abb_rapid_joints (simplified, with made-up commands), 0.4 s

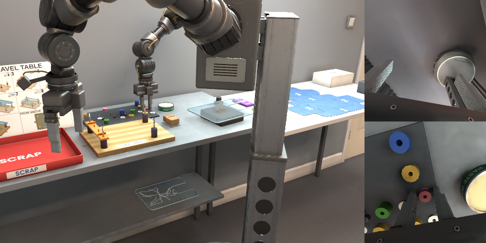R joints 86 52 -124 103 -54 -10 8, 440 -397 871, 0 0 -100, -76 -65 0, 29. L joints -31 120 17 118 -62 14 134, 396 494 1102, 0 0 -100, 0 -100 0, 110. Torso joints 845. Base. Camera 7 1233 1453, 14 -92 -36, -99 -16 2
T_ROB_R: MoveAbsJ [85.8,52.1,-123.7,103.0,-54.3,-10.3,7.7], v10, fine, tool0;
T_ROB_R: g_MoveTo 28.8;
T_ROB_L: MoveAbsJ [-31.0,120.0,16.5,118.5,-62.2,14.0,134.4], v10, fine, tool0;
T_ROB_L: g_MoveTo 110.0;
Set_torso [845.1];
Set_base [0.0,0.0,0.0];

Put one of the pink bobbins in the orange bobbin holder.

T_ROB_R: MoveAbsJ [85.8,52.1,-123.7,103.0,-54.2,-10.3,7.7], v10, fine, tool0;
T_ROB_R: g_MoveTo 14.8;
Set_base [0.2,0.0,0.0];
